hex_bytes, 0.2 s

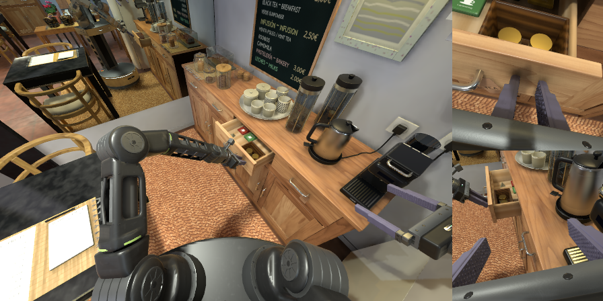R 427 441 188, -29 50 82, 89 -18 42, 110. L 86 720 528, 58 72 38, 54 0 -84, 24. Camera 1510, 0 77 64, 100 0 0

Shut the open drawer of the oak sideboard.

80080080080080080000099880898D800800800C76
